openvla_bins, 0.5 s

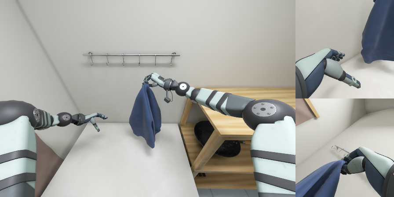R -15 -83 551, -75 20 63, -48 -82 -31, 0, tips 12 31 105, 18 44 106, 3 44 107, -10 39 103. L -292 161 634, 57 69 44, -12 60 -79, 81, tips 13 10 103, 18 -89 104, 3 -89 105, -11 -90 102. Base. Head 0 35. Camera 806, 0 -81 -58

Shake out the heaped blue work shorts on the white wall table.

123 151 137 123 122 113 0 128 128 128 128 128 128 128 128 128 128 128 128 119 163 127 133 104 174 255 128 128 128 128 128 128 128 128 128 128 128 128 128 128 128 128 128
